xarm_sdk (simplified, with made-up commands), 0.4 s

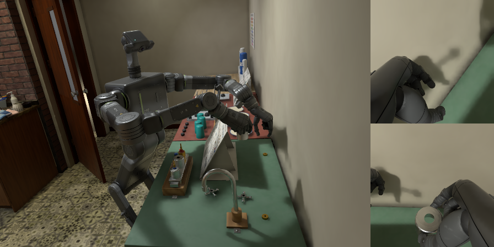R 561 22 297, -7 51 -86, 99 13 0, 28, tips 15 17 124, 15 74 125, 6 45 63, -10 43 56, -22 42 50. L 585 212 203, 0 -1 -100, -100 -4 0, 21, tips 15 -22 124, 15 -72 125, 6 -43 75, -10 -40 66, -21 -39 60. Base. Camera 978 -911 747, -57 74 -36, 81 57 -11
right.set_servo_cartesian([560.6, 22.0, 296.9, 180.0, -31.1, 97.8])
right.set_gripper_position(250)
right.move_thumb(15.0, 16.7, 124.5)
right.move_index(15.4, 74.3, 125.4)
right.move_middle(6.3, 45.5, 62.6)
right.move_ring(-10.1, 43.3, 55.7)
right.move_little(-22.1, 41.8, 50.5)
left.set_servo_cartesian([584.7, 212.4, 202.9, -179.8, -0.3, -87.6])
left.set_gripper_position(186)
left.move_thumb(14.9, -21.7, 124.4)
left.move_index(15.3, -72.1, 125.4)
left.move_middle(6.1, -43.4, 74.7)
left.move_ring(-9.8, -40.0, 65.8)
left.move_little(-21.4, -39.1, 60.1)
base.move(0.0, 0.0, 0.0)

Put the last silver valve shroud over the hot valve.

right.set_servo_cartesian([469.2, 28.6, 315.6, 180.3, -31.5, 119.4])
right.set_gripper_position(116)
right.move_thumb(16.3, 34.9, 121.4)
right.move_index(17.3, 56.4, 121.4)
right.move_middle(6.3, 45.6, 62.6)
right.move_ring(-10.2, 43.5, 55.6)
right.move_little(-21.3, 41.0, 51.1)
left.set_servo_cartesian([584.7, 212.1, 202.9, -179.8, -0.3, -87.6])
left.set_gripper_position(187)
left.move_thumb(15.1, -21.6, 124.4)
left.move_index(15.2, -72.3, 125.5)
left.move_middle(6.1, -43.5, 75.1)
left.move_ring(-9.8, -40.0, 65.6)
left.move_little(-21.2, -39.1, 60.2)
